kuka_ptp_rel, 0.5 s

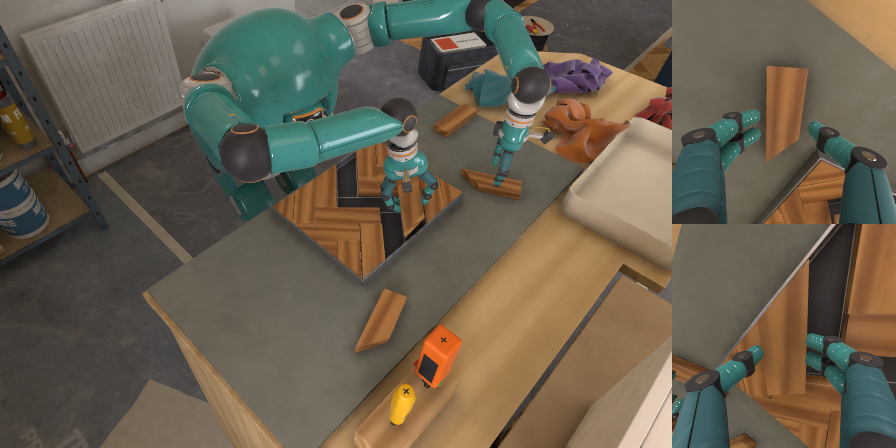R joints 128 53 -86 106 -82 72 35, 501 -14 71, 16 16 -97, -68 -70 -23, 44, tips 0 -31 145, 12 31 147, -12 30 147. L joints 125 65 -91 83 -73 86 -19, 586 219 71, 0 0 -100, 46 -89 0, 52, tips 0 35 146, 12 -34 147, -12 -34 147. Torso joints 380. Base. Camera 898 -661 841, -46 47 -76, 71 71 1

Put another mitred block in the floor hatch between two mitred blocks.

R: PTP_REL {A1 -1.37, A2 -0.20, A3 -0.48, A4 0.33, A5 -1.30, A6 -1.21, A7 0.89}
R: GRIP(29.5)
L: PTP_REL {A1 -0.97, A2 -0.06, A3 -0.10, A4 0.45, A5 -0.60, A6 -1.05, A7 -0.24}
